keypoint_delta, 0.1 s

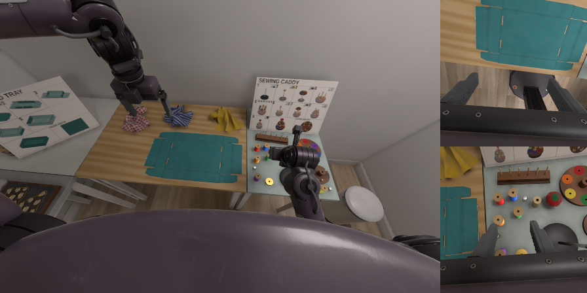R 245 544 303, 7 83 55, 99 0 -12, 51. L -229 358 350, 0 100 0, 100 0 -5, 110. Base. Camera 736, 0 85 52, 100 0 0

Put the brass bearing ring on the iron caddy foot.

R498543474514497505503497497 L501500500 B500500500
